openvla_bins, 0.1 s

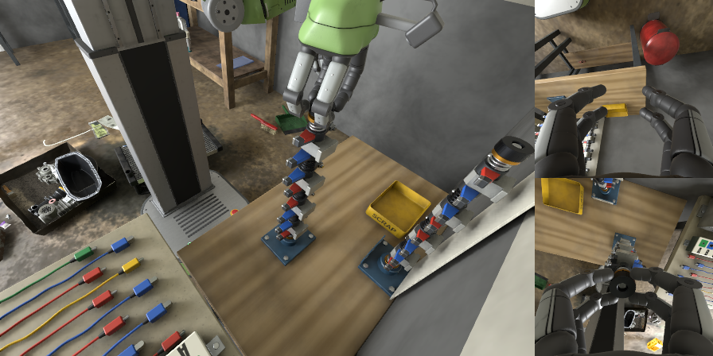R 72 -90 340, -5 66 75, -54 61 -58, 20, tips 18 -20 131, 18 16 130, -18 13 129, -18 -15 130. L 208 -343 778, 17 89 42, 86 -35 37, 50, tips 19 33 147, 18 -33 147, -18 -33 147, -18 33 147. Base. Camera 1285, 5 -66 -75

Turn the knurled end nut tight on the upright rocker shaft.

128 128 128 130 104 101 55 128 128 128 128 129 128 128 129 128 128 127 128 128 128 128 128 128 128 100 128 128 128 128 128 128 128 128 128 128 128 128 128 128 128
